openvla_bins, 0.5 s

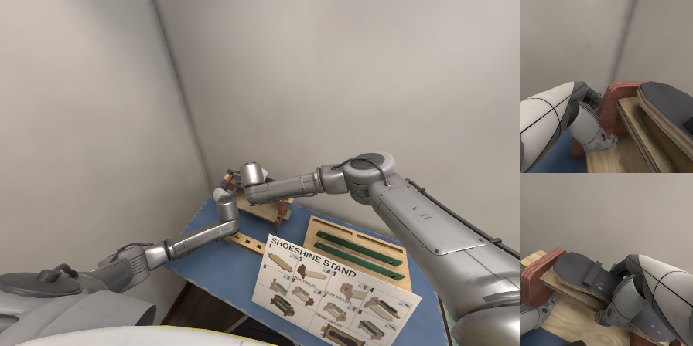R -24 62 817, -13 65 75, 42 -65 64, 52, tips 13 16 134, 25 84 135, 6 84 135, -12 85 131. L -149 93 886, 33 4 94, 90 30 -32, 42, tips 14 -22 134, 25 -80 135, 6 -79 135, -11 -80 132. Base. Camera 804, 0 -70 -71

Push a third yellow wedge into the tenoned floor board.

128 128 128 128 128 128 91 128 128 128 128 128 128 128 128 128 128 129 128 102 165 83 128 128 128 102 128 128 128 128 128 128 128 128 128 128 128 128 128 128 128
